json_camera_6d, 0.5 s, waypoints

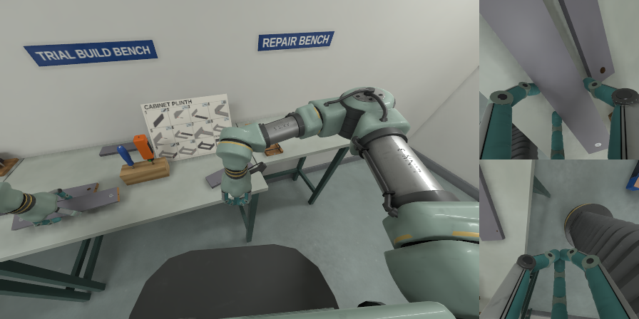R -10 135 530, 0 70 72, 1 72 -70, 0, tips 0 -7 146, 7 5 147, -6 5 147. L -662 196 614, -11 42 90, -32 -87 36, 69, tips 0 50 147, 31 -23 145, -31 -23 146. Base. Camera 622, 0 -70 -71
{"right": {"position": [-0.010, 0.135, 0.530], "rotation": [1.000, -0.004, 0.008, 0.008, 0.715, -0.699], "gripper": 0.000, "thumb": [0.000, -0.007, 0.146], "index": [0.007, 0.005, 0.147], "middle": [-0.006, 0.005, 0.147]}, "left": {"position": [-0.662, 0.196, 0.614], "rotation": [-0.940, 0.252, -0.232, -0.324, -0.874, 0.362], "gripper": 0.069, "thumb": [0.000, 0.050, 0.147], "index": [0.031, -0.023, 0.145], "middle": [-0.031, -0.023, 0.146]}, "base": [0.000, 0.000, 0.000]}

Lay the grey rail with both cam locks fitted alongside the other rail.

{"right": {"position": [-0.010, 0.135, 0.529], "rotation": [1.000, -0.004, 0.008, 0.009, 0.714, -0.700], "gripper": 0.000, "thumb": [0.000, -0.004, 0.145], "index": [0.002, 0.002, 0.145], "middle": [-0.001, 0.002, 0.144]}, "left": {"position": [-0.757, 0.265, 0.544], "rotation": [-0.957, 0.203, -0.207, -0.290, -0.705, 0.648], "gripper": 0.054, "thumb": [0.000, 0.033, 0.144], "index": [0.024, -0.013, 0.143], "middle": [-0.024, -0.010, 0.144]}, "base": [0.000, 0.000, 0.000]}
